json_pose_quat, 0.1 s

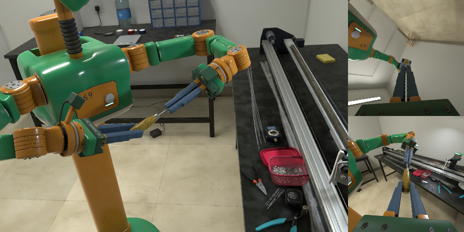R 351 -8 276, -5 93 -36, 99 0 -13, 19. L 354 101 294, -10 -95 -29, 86 6 -51, 3. Camera 887 -262 661, -70 49 -52, 61 79 -9
{"right": {"position": [0.351, -0.008, 0.276], "rotation": [0.436, -0.610, -0.555, -0.360], "gripper": 0.019}, "left": {"position": [0.354, 0.101, 0.294], "rotation": [0.262, 0.425, 0.681, -0.536], "gripper": 0.003}}

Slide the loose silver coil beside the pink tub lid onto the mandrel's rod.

{"right": {"gripper": 0.000}, "left": {"position": [0.353, 0.100, 0.294], "rotation": [0.265, 0.423, 0.687, -0.528], "gripper": 0.000}}
